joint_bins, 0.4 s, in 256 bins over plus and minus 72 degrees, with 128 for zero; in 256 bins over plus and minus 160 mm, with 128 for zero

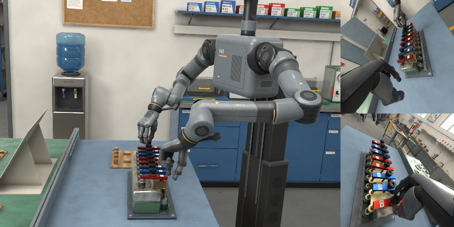R joints -4 60 -42 131 18 -50 33, 416 -170 177, 0 -2 -100, 87 50 -1, 21, tips 11 28 122, 25 68 125, 6 62 122, -14 43 56. L joints 15 65 -24 103 90 -58 -60, 539 299 217, 17 4 -98, -25 97 0, 13, tips 16 -26 123, 25 -67 125, 6 -43 74, -13 -40 67. Torso joints 891. Base. Camera 1128 1417 719, -44 -87 -23, -89 44 5

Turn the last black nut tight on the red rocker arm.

136 138 124 127 149 140 106 52 128 128 128 128 128 128 128 128 128 128 128 128 128 128 128 128 128 128 128 34 128 128 128 128 128 128 128 128 128 128 128 128 128 128 128 128
